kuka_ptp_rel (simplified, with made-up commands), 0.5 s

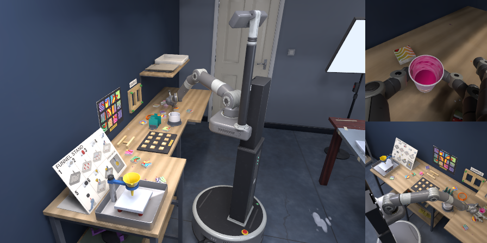R joints 27 73 3 65 17 -21 83, 882 -402 54, 76 -41 -50, -48 -88 0, 49, tips 0 -38 176, 30 97 175, 0 35 178, -30 101 174. Torso joints 814. Base. Camera -435 1513 951, 46 -78 -43, -86 -51 1

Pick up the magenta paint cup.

PTP_REL {A1 3.18, A2 -11.43, A3 4.79, A4 12.61, A5 -8.10, A6 -0.18, A7 1.96}
GRIP(35.0)
SET_index({index_x 0.0, index_y -1.1, index_z 0.4})
